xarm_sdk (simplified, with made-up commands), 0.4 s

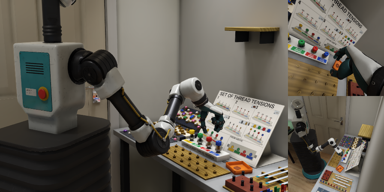R 489 -415 154, 1 -1 -100, 78 -63 1, 41, tips 14 19 124, 23 74 125, 6 75 125, -10 41 65, -22 39 58. Base. Camera -954 -917 617, 85 49 -20, 50 -87 -1
arm.set_servo_cartesian([489.1, -415.1, 154.1, 179.4, 0.2, 50.8])
arm.set_gripper_position(359)
arm.move_thumb(14.4, 18.9, 123.8)
arm.move_index(23.4, 74.2, 125.1)
arm.move_middle(6.3, 74.8, 125.3)
arm.move_ring(-9.9, 41.0, 64.7)
arm.move_little(-21.7, 39.5, 58.4)
base.move(0.0, 0.0, 0.0)

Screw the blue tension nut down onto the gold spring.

arm.set_servo_cartesian([477.8, -412.3, 155.8, 180.0, 0.0, 59.4])
arm.set_gripper_position(362)
arm.move_thumb(14.2, 18.9, 123.8)
arm.move_index(23.4, 74.6, 125.0)
arm.move_middle(6.5, 74.5, 124.6)
arm.move_ring(-9.9, 40.5, 65.8)
arm.move_little(-21.4, 39.5, 58.4)
base.move(0.1, 0.1, 0.0)
